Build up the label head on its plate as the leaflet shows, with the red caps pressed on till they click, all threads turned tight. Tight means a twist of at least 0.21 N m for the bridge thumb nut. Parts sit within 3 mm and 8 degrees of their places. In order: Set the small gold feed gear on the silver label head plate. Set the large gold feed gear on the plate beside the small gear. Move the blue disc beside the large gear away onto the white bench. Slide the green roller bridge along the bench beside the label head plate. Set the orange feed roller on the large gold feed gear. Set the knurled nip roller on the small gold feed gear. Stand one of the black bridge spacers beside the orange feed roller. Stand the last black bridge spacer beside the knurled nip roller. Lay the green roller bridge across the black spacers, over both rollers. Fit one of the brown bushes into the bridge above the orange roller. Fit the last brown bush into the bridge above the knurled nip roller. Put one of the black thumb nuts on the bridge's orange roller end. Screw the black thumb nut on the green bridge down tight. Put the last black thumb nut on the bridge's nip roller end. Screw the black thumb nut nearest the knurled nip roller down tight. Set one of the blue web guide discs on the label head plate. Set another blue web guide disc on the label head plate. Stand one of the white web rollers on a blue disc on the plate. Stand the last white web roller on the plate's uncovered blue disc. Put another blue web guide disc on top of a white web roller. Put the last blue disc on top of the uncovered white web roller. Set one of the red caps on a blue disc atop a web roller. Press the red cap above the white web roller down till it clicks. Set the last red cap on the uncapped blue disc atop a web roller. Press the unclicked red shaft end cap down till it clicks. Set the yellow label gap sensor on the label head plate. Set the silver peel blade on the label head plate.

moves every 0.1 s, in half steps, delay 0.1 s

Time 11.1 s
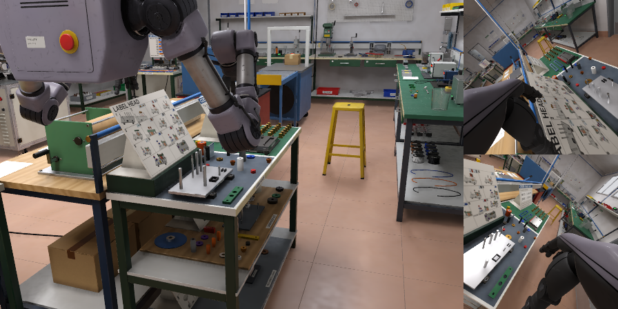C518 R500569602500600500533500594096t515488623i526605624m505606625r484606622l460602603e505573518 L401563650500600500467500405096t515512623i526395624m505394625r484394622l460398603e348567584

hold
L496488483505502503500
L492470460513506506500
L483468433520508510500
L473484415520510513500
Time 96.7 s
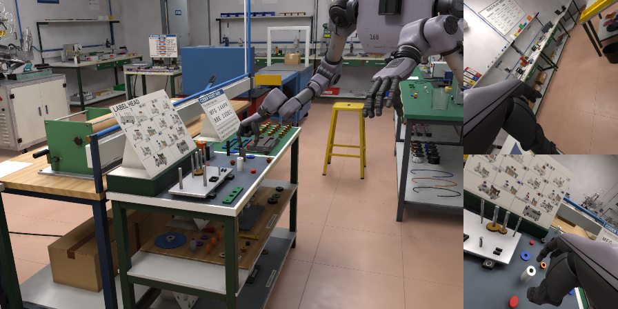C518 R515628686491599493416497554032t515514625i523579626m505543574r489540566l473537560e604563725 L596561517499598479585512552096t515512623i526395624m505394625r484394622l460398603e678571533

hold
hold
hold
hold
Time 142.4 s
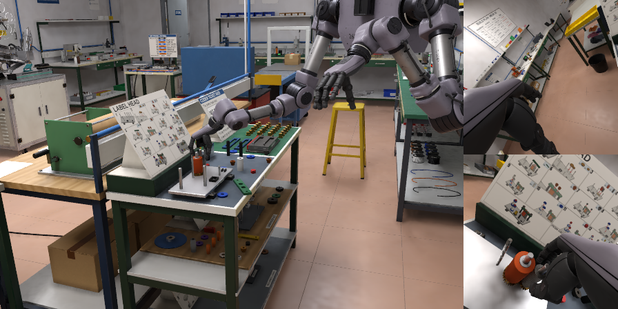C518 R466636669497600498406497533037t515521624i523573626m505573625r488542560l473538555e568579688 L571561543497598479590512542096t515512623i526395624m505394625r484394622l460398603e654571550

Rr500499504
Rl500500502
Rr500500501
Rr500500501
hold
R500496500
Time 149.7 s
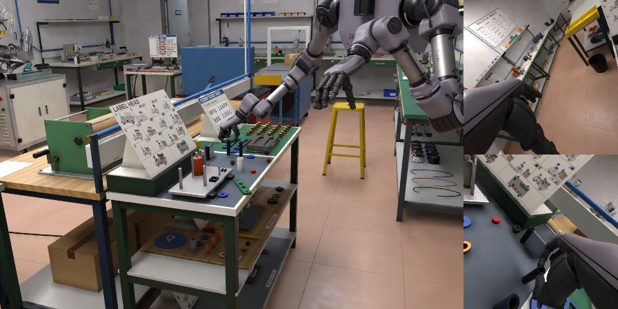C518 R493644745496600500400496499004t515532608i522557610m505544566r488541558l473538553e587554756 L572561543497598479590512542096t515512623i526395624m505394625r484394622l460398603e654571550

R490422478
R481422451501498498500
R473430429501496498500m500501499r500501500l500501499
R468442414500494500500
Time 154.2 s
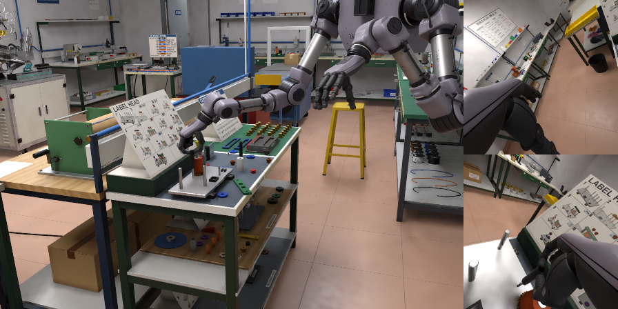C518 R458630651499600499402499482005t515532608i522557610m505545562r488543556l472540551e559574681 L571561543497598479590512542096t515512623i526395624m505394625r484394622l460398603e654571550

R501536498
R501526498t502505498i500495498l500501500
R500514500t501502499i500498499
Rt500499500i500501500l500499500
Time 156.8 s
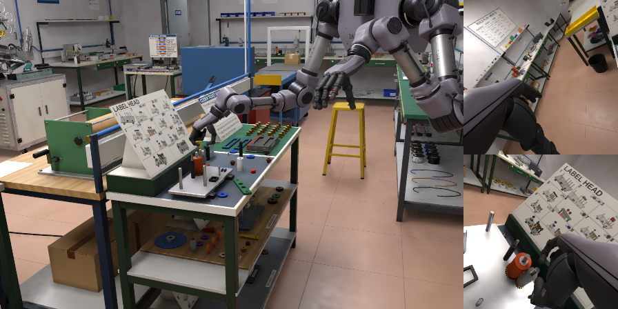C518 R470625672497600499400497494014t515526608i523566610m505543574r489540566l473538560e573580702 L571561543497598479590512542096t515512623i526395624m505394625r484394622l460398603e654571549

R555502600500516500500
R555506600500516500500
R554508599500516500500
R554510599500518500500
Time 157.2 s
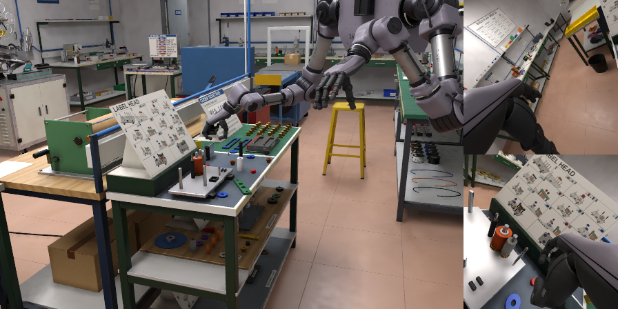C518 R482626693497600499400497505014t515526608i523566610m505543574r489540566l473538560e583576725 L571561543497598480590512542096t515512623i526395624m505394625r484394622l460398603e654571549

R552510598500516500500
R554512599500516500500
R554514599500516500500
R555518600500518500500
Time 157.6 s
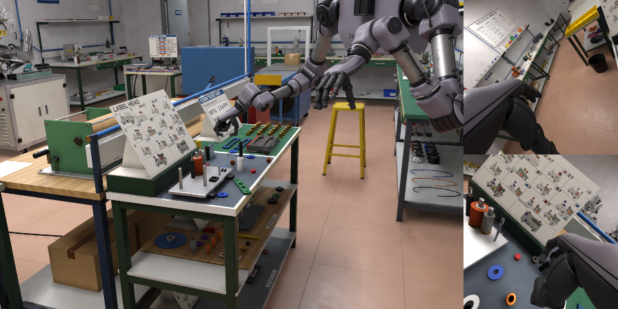C518 R493628713496600500402496517014t515526608i523566610m505543574r489540566l473538560e591564747 L571561543497598479590512542096t515512623i526395624m505394625r484394622l460398603e654571549

R551522593500516500500
R548526586500514500500
R540526572500512500500
R527522547500508500500
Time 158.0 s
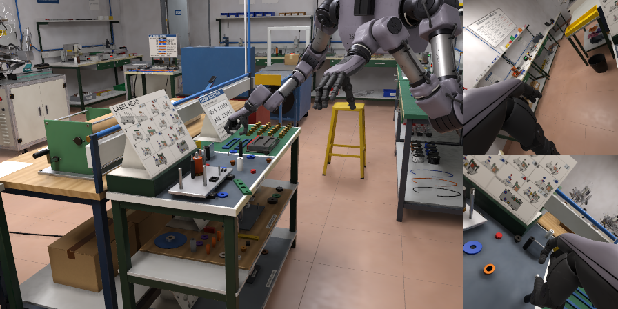C518 R504632733496600500404496528014t515526608i523566610m505543574r489540566l473538560e594548761 L571561543497598480590512542096t515512623i526395624m505394625r484394622l460398603e654571549

R514520527501506498500
R506514513
R502508504
R502502501502500501500
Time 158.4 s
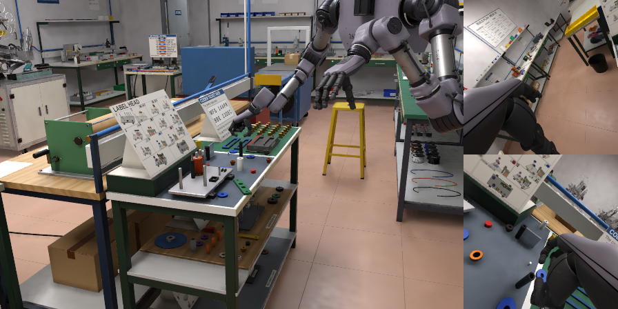C518 R508636740497600500405497532014t515526608i523566610m505543574r489540566l473538560e596546763 L571561543497598479590512542096t515512623i526395624m505394625r484394622l460398603e654571550

R500500500
hold
hold
R500522500
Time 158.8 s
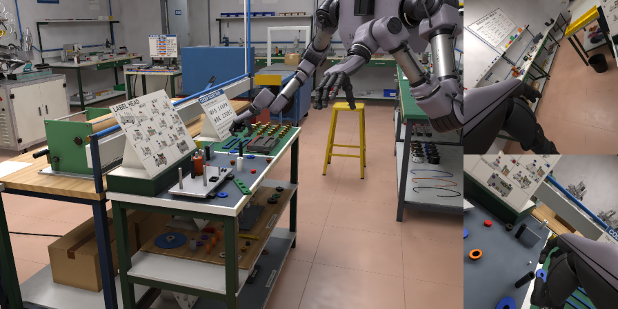C518 R508637740496600501405496532014t515526608i523566610m505543574r489540566l473538560e597547763 L571561543497598479590512542096t515512623i526395624m505394625r484394622l460398603e654571550

R500544500
R502548497
R499536497
R498518499
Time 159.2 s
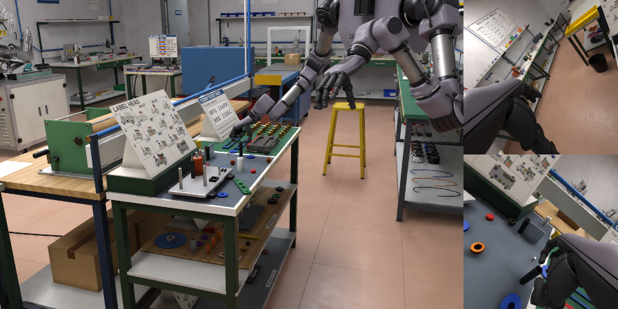C518 R509644740496600501405496532014t515526608i523566610m505543574r489540566l473538560e599554757 L572561543497598479590512542096t515512623i526395624m505394625r484394622l460398603e654571550

hold
hold
Rt500502500i500498500
Rt500505500i499495500
Rt500505500
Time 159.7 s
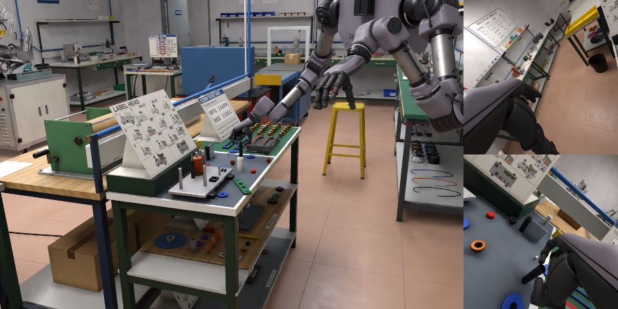C518 R508646740496600501405496532013t515527608i523566610m505543574r489540566l473538560e600557755 L571561543497598479590512542096t515512623i526395624m505394625r484394622l460398603e654571550

Ri500495500
Ri500495500
Rt500501500i500495500
Rt500499500i500497500
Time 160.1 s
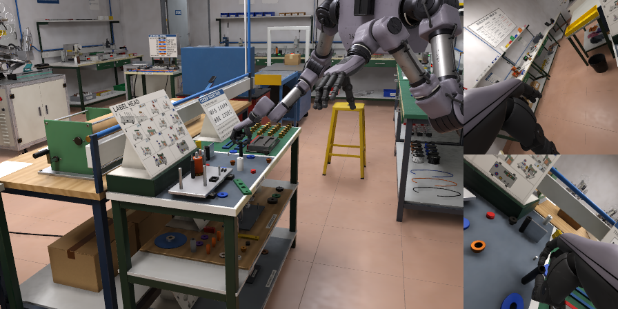C518 R508646740496600501406496532006t515531608i522561610m505543574r489540566l473538560e600556755 L571561543497598479590512542096t515512623i526395624m505394625r484394622l460398603e654571550

Rt500500499i500498498r500500499
Rt501504498i500497497m500500498r500500497l500500498
Rt501506497i500495497m500500497
Ri500496498m500500497r500500497l500500497
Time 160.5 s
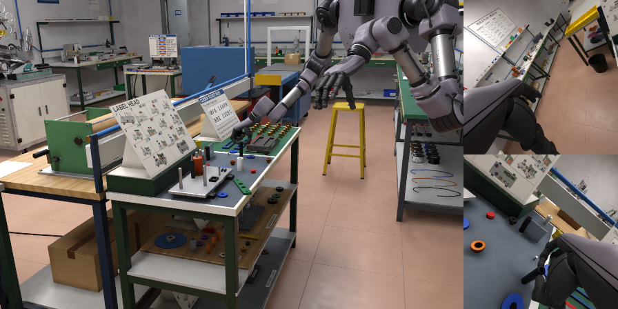C518 R508646740496600501405496532006t515530608i522558609m505543574r489540566l473538560e600556755 L571561543497598479590512542096t515512623i526395624m505394625r484394622l460398603e654571550

R500500500t501507498i500494498m500500497r500500497
Rm500500497l500500498
Rm500500497r500500497l500500498
Rm500500497r500500497l500500498
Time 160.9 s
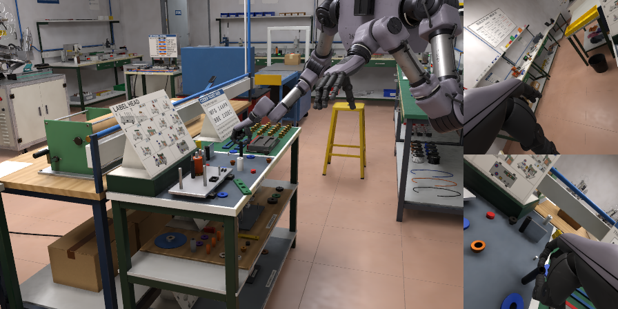C518 R508646740496600501406496532004t515532608i522557609m505543570r489540562l473538556e600557755 L571561543497598479590512542096t515512623i526395624m505394625r484394622l460398603e654571550

R500496500
R500482500m500500497r500501497l500501498
R498460499
R493434493
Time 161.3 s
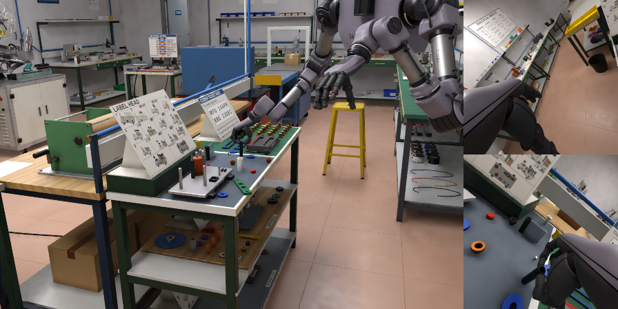C518 R508644740496600501406496532003t515532608i522557609m505543566r489540558l473538554e599555756 L572561543497598479590512542096t515512623i526395624m505394625r484394622l460398603e654571550

R486416482m500501498r500501499l500501498
R472414459
R461426438
R451438423
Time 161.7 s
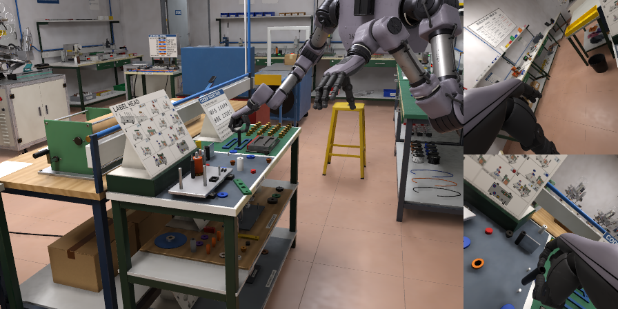C518 R505629736496600501406496532004t515532608i522557609m505544564r488542556l472539552e592542765 L571561543497598479590512542096t515512623i526395624m505394625r484394622l460398603e654571550

R447448418
R442456415
R442464412
R441470409
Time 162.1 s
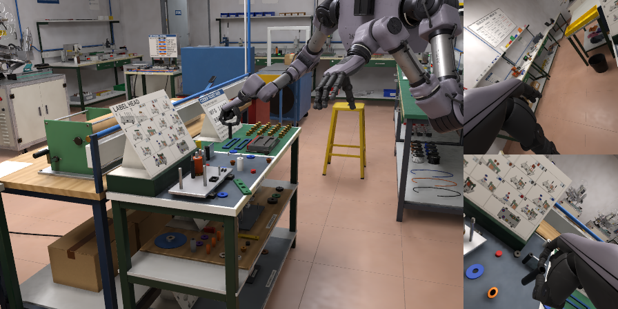C518 R494617720496600501406496533004t515532608i522557609m505544563r488542556l472539551e587553757 L571561543497598479590512542096t515512623i526395624m505394625r484394622l460398603e654571550

R441474409
R439478408501502498500
R439482408
R447488418500500500500
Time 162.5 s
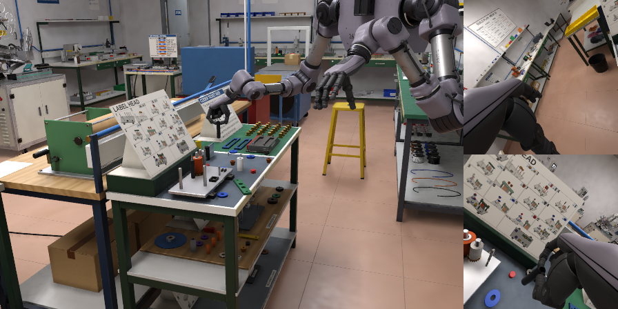C518 R482612701497600501406497533004t515532608i522557609m505544563r488542556l472539551e579573730 L572561543497598479590512542096t515512623i526395624m505394625r484394622l460398603e654571550

R459494434
R469500455
R479502470
R489502484
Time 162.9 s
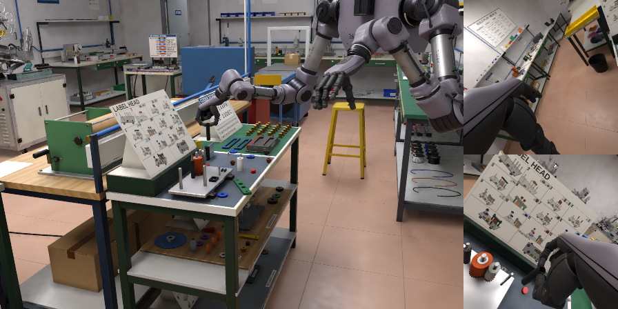C518 R472610686498600501406497533004t515532608i522557609m505544563r488542556l472539551e571578709 L571561543497598479590512542096t515512623i526395624m505394625r484394622l460398603e654571550

R495502492
hold
hold
hold
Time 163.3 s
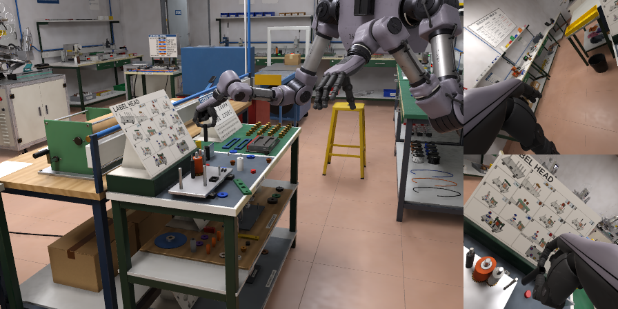C518 R471610684497600501406497533004t515532608i522557609m505544563r488542556l472539551e570578706 L571561543497598479590512542096t515512623i526395624m505394625r484394622l460398603e654571550

R494508487497500501500
R489514472
R491514476
R496510491
R499510502
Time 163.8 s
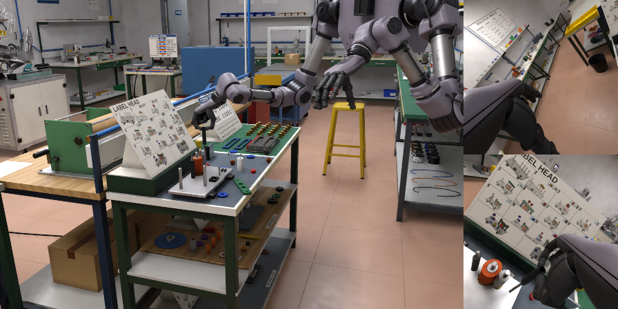C518 R469613680497600500406497533004t515532608i522557609m505544563r488542556l472539551e570579701 L571561543497598479590512542096t515512623i526395624m505394625r484394622l460398603e654571550

R500510500
R500510500
R500508500
hold
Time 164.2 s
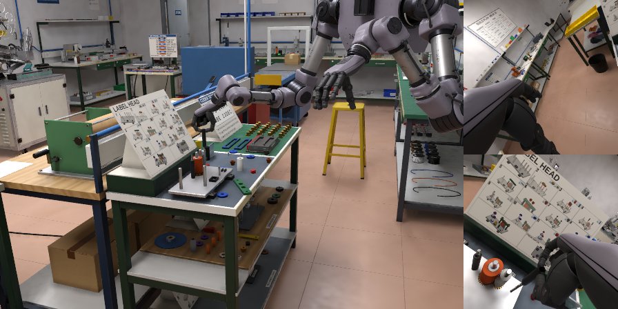C518 R469615680497600500406497533004t515532608i522557609m505544563r488542556l472539551e570579701 L571561543497598479590512542096t515512623i526395624m505394625r484394622l460398603e654571550

hold
hold
R500512500
R500528500
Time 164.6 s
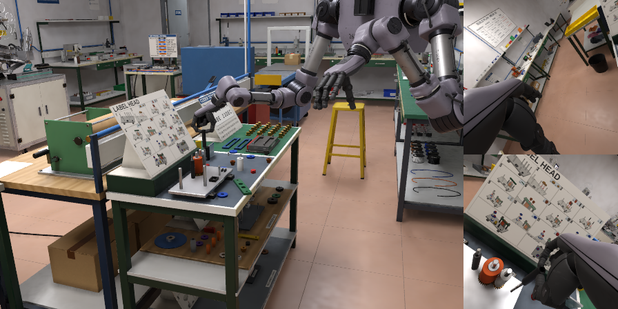C518 R469615680497600500406497533004t515532608i522557609m505544563r488542556l472539551e570579701 L571561543497598479590512542096t515512623i526395624m505394625r484394622l460398603e654571550

R502544501
R500552500
R500558500
R501558498
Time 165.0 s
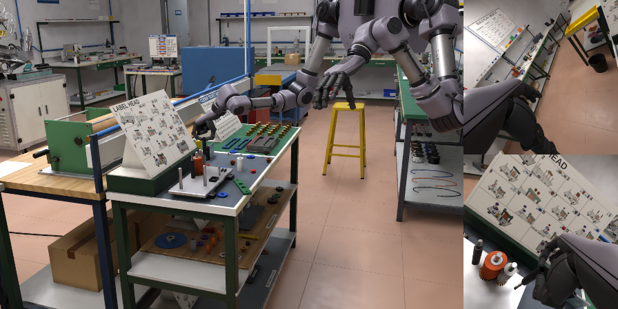C518 R469625680497600500406497533004t515532608i522557610m505544563r488542556l472539551e571579700 L572561543497598479590512542096t515512623i526395624m505394625r484394622l460398603e654571550

R501554498
R500546500
R498536499499500502500
R501526498t501505498i499495497r500501500l500501500
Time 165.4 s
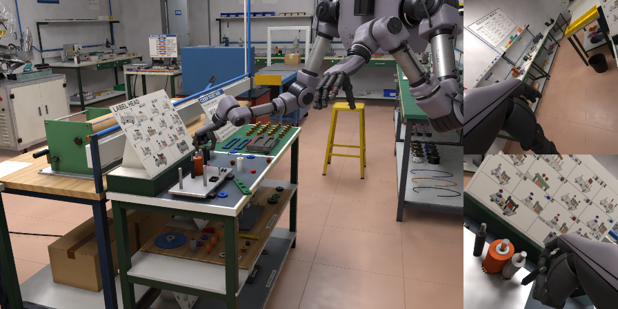C518 R469636680497600500406497533004t515532608i522557610m505544563r488542556l472539551e572580698 L571561543497598479590512542096t515512623i526395624m505394625r484394622l460398603e654571550

R501514498t501502499i500498499
Rt500499500i500501500r500499500l500499500
R498500499r500499500l500499500
Rt500499500i500501500
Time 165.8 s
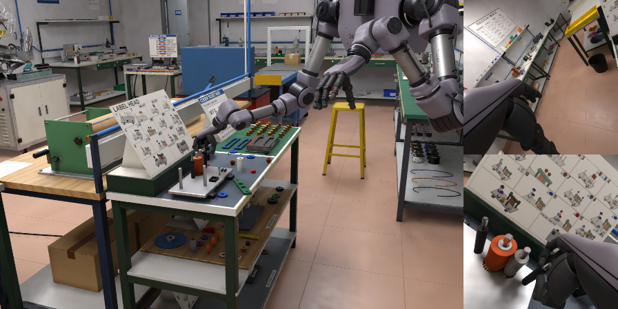C518 R469638680496600500406497533005t514531608i522559610m505544563r488542556l472539551e572580697 L571561543497598479590512542096t515512623i526395624m505394625r484394622l460398603e654571550

Rt500499500i500501500
R500500500t500497500i500503500
Rt501494500i501507500m500499503r500499503l500499502
Rt501496500i501506500m500500506r500499505l500499505
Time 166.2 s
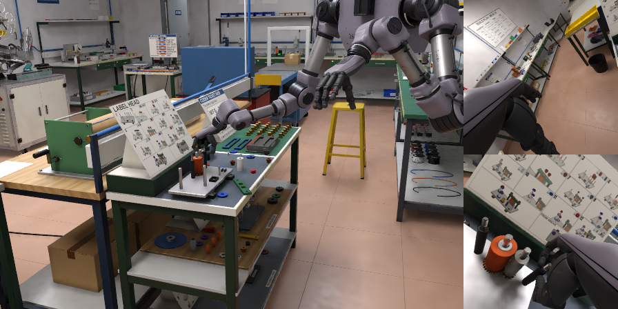C518 R469638680496600500406497533008t514530608i522560610m505544563r488542556l472539551e572580697 L571561543497598479590512542096t515512623i526395624m505394625r484394622l460398603e654571550

Rt501499500m500499507r500498506l500499506
Ri500501500m500500506r500499506l500499505
Rm500500505r500500505l500500503
Rl500500502
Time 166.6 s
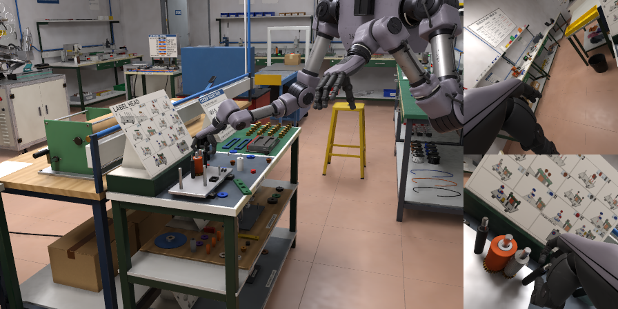C518 R469638680496600500406497533013t515527608i523566610m505543571r489540563l473538558e572580697 L571561543497598479590512542096t515512623i526395624m505394625r484394622l460398603e654571550

Rm500500502
Rm500500501r500500501
R500496500
R500482500
R500466500
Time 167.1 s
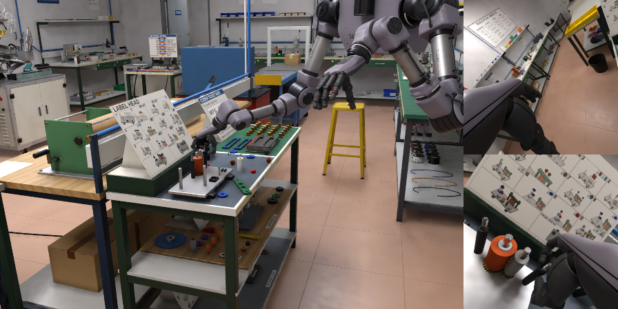C518 R469638680496600500406497533013t515527608i523566610m505543574r489540566l473538559e572580697 L571561543497598479590512542096t515512623i526395624m505394625r484394622l460398603e654571550

R500448500
R500440500
R500442500
R500456500
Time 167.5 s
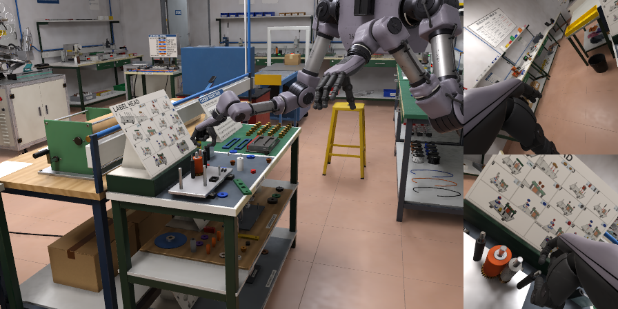C518 R469628680496600500406496533013t515527608i523566610m505543574r489540566l473538559e572580699 L571561543497598479590512542096t515512623i526395624m505394625r484394622l460398603e654571550

R500474500
R500490500
hold
hold
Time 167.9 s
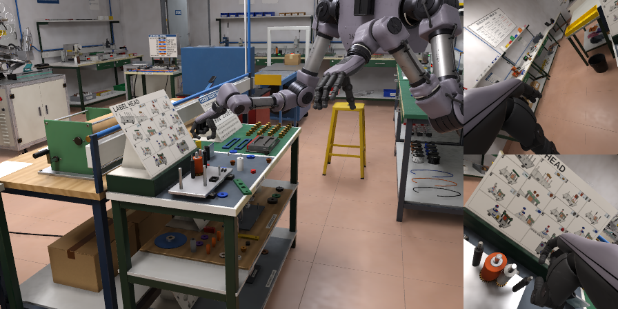C518 R469622680496600500406497533013t515527608i523566610m505543574r489540566l473538559e571580700 L571561543497598479590512542096t515512623i526395624m505394625r484394622l460398603e654571550

hold
Rt500498504i500504505m500500504
Rt499488513i501516514m500502521
Rt500476516i502531515m500523542
Rt500467511i503531509m500555545
Rt501473503i502523500m500554529
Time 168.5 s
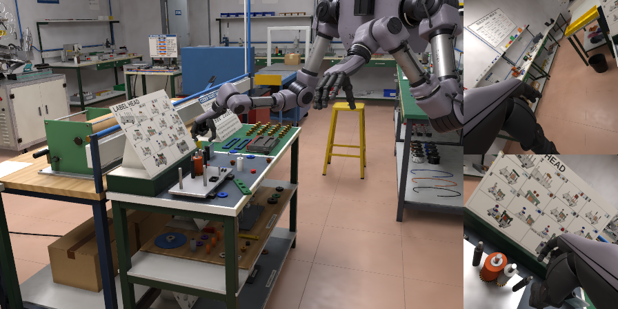C518 R469622680496600500406497533034t515516620i524583624m505546597r489540566l473538559e571579700 L571561543497598479590512542096t515512623i526395624m505394625r484394622l460398603e654571550

Rm500537510
Rt500494498m500518500
hold
hold
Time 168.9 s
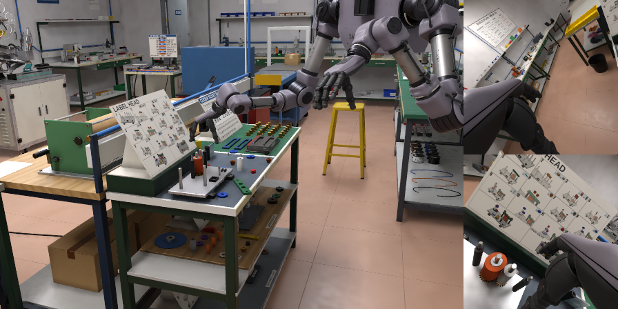C518 R469622680496600500406497533096t515490624i526603625m505600626r489540566l473538559e571580700 L571561543497598479590512542096t515512623i526395624m505394625r484394622l460398603e654571550

Rt500499500
hold
R502498497500498500500t500509502i500499500m500498500
R513494487500494500500t500513502i500496500m500494500
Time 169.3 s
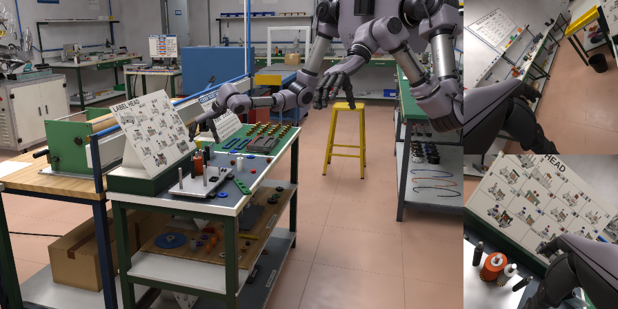C518 R469622680496600500406497533096t515487623i526602625m505606625r489540566l473538559e571580700 L571561543497598479590512542096t515512623i526395624m505394625r484394622l460398603e654571550

R527492472500486500500t500511501i499493500m500491500
R546500453500478500500t500509500i499494499m500489500
R559508440501472498500t500508499m500489500
R567516433501470498500t500510500i500496499m500489500
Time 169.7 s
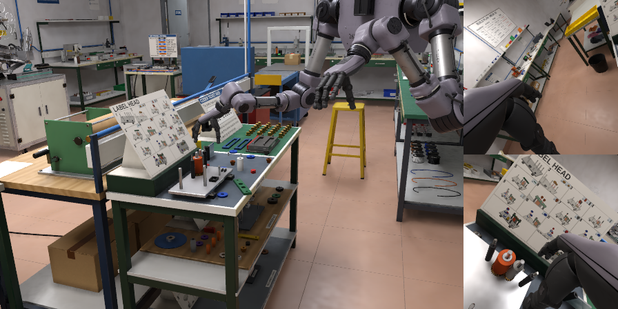C518 R474621674496600500403496524080t515501625i525593627m505597625r489540566l473538559e576581698 L571561543497598479590512542096t515512623i526395624m505394625r484394622l460398603e654571550

R567522433500468500500t500511500i499493499m500489500
R567528433500468500500t500511500i499491500m500489500
R565534434500468500500t500503500i499489500m500490500
R562540435500468500500t500502500i500495500m500495500
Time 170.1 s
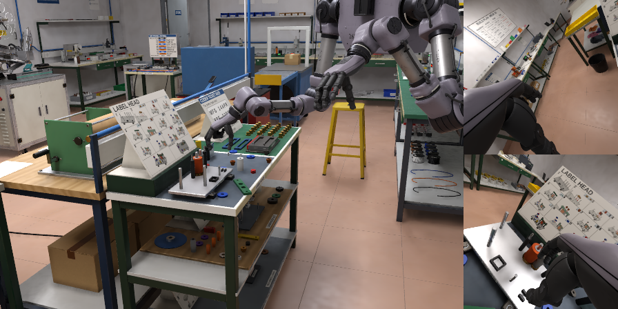C518 R487625662497600500400497504060t515512625i524587625m505585625r489540566l473538559e590584691 L571561543497598479590512542096t515512623i526395624m505394625r484394622l460398603e653571550

R560548438500470500500t500502500i500495500m500496500
R555556445500474500500t500501500i500499500m500499500
R548560452500478500500t500505499i500497499m500496499r500500499l500500499
R536560466500484500500t500501500i500498500m500499500r500500501l500500501
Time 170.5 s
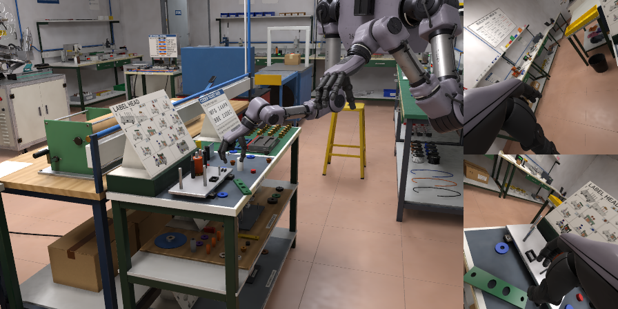C518 R500633649497600500402497482048t515516625i523579626m505577625r489540566l473538559e601584683 L572561543497598479590512542096t515512623i526395624m505394625r484394622l460398603e653571550

R523554479498488499500t500502500i500498500m500499500r500500499l500500501
R512542489t500499500m500501500r500500501l500500501
R504526498m500501500
R501514498500500500500
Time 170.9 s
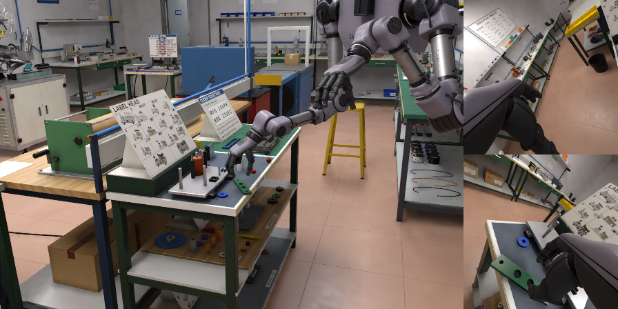C518 R507646642497600499404497471043t515518624i523576625m505576625r489540566l473538560e604583681 L571561543497598479590512542096t515512623i526395624m505394625r484394622l460398603e654571550

R498508499
hold
hold
hold
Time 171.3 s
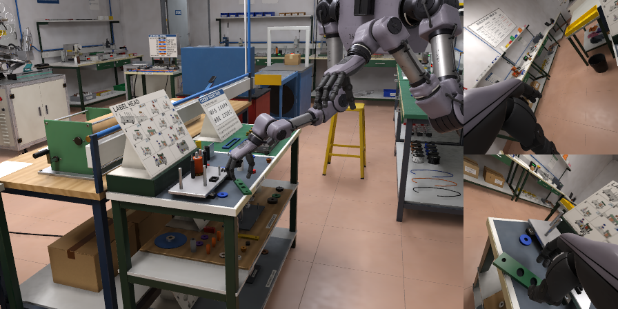C518 R507649641497600499404497471044t515517624i523576625m505576625r489540567l473538560e603583681 L571561543497598479590512542096t515512623i526395624m505394625r484394622l460398603e654571550

R502520501
R503540502500502500500
R505544503500504500500
R503532502
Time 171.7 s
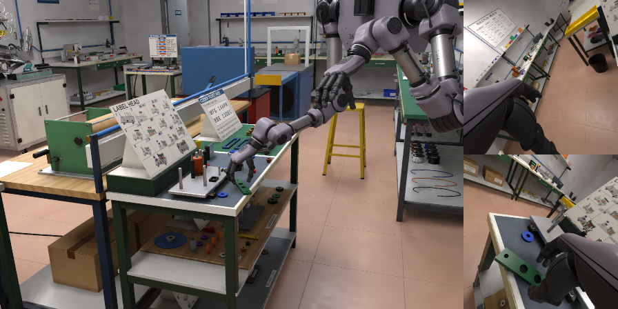C518 R507654642497600500404497472044t515517624i523576625m505576625r489540567l473538560e603584681 L571561543497598479590512542096t515512623i526395624m505394625r484394622l460398603e654571550

R502518501
hold
hold
Rt500502500i500498500m500499500
Rt500505500i500495500m500495500
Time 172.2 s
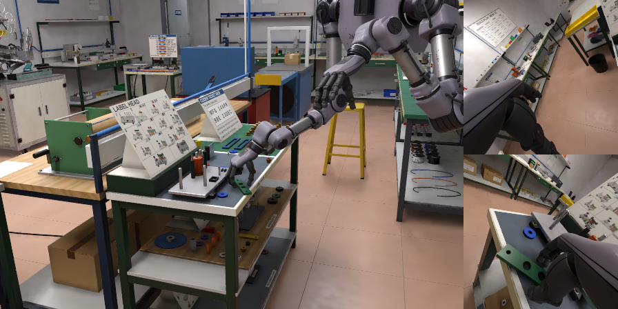C518 R507656642497600499404497473045t515516624i523576625m505576625r489540567l473538560e602584681 L571561543497598479590512542096t515512623i526395624m505394625r484394622l460398603e654571550

Rt500508500i499492500m500492500
Rt500512500i499490500m500489500
Rt500512500i500495500m500495500
Rt500510500i499495500m500495500
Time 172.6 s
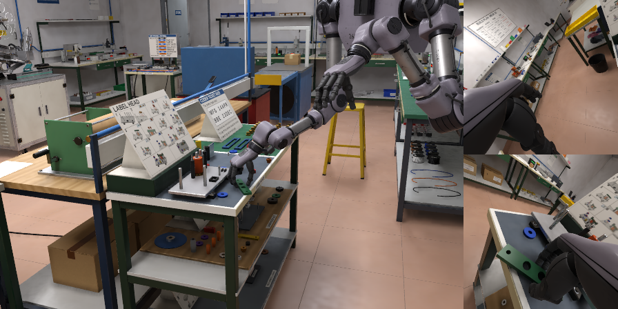C518 R507656642497600499404497473030t515523624i522567626m505567625r489540567l473538560e602584681 L571561543497598479590512542096t515512623i526395624m505394625r484394622l460398603e654571550

R502506501t500504499i500497499m500498499r500500499
Rt501513496i499492497m500493497r500500497l500500498
Rt502524492i499487496m500488495
Rt503528491i499487496m500488495r500500497l500500497
Rt503528491i499487496m500488496r500500497
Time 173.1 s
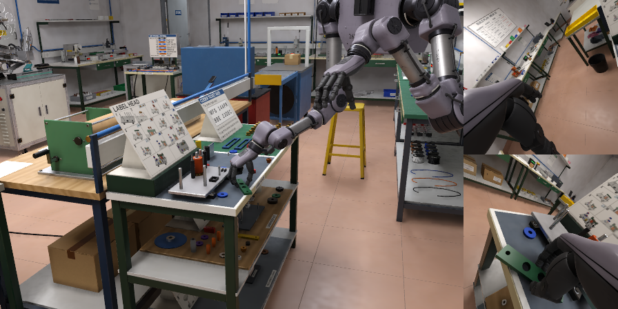C518 R507656642497600499404497473026t515524624i522565625m505564624r489540564l473538558e602584681 L571561543497598479590512542096t515512623i526395624m505394625r484394622l460398603e654571550

Rr500500497l500500498
Rr500500497l500500498
Ri499486496m500488495r500500497l500500498
hold
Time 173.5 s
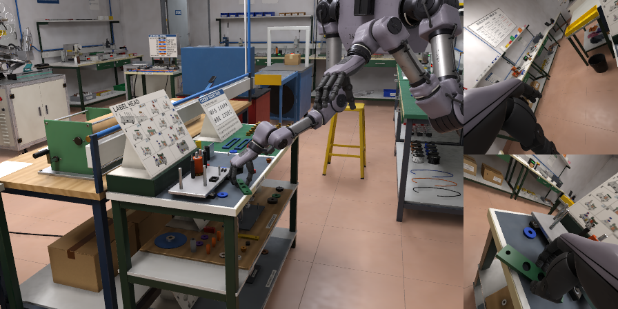C518 R507656642497600499404497473025t515525624i522564625m505564625r489540561l473538556e602584681 L571561543497598479590512542096t515512623i526395624m505394625r484394622l460398603e654571550

R502502501r500501497l500501498
R502488501
R499466502500502500500
R490438505500504500500r500501499l500501498
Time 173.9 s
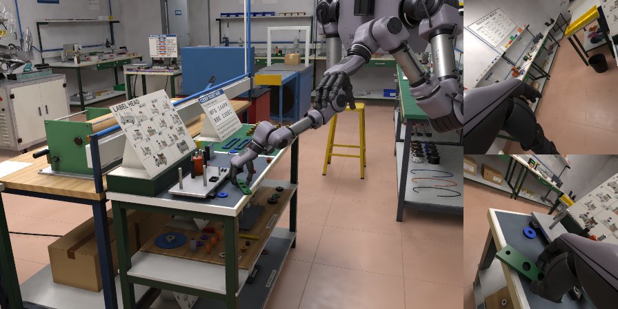C518 R507656642497600499404497473025t515525624i522564625m505564625r488541557l473539553e602584681 L571561543497598479590512542096t515512623i526395624m505394625r484394622l460398603e654571550

R478418512500508500500
R463412522500516500500
R449416529500522500500t503526492i499487496r500501499l500501499
R435424537500526500500
